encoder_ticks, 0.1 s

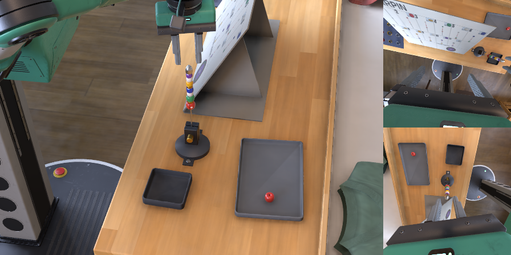R joints 144 36 -128 120 -53 71 140, 455 -162 1112, 1 0 -100, -97 -22 -1, 30. L joints 120 31 -81 112 -57 102 -94, 420 81 1219, 0 0 -100, 0 -100 0, 110. Torso joints 605. Camera 652 -1160 1901, -14 70 -70, 99 16 -3
3691,2455,588,3417,1443,2853,3646,30,3410,2401,1126,3319,1401,3205,982,110,605

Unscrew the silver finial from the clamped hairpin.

3694,2444,564,3424,1441,2826,3741,30,3410,2401,1126,3319,1401,3205,982,110,605
